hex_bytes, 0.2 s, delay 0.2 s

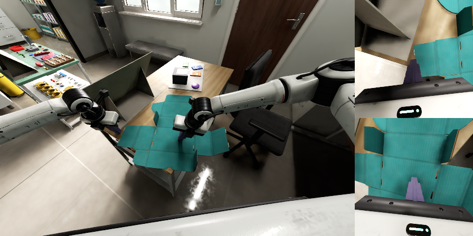R 15 516 303, -25 96 15, 96 26 -8, 0. L -297 495 333, 2 97 22, 100 0 -10, 0. Base. Head -7 50. Camera 1332, 0 76 65, 100 0 0

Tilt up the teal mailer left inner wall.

800800800800800800FFF80385282B800800800FFB800800800800800
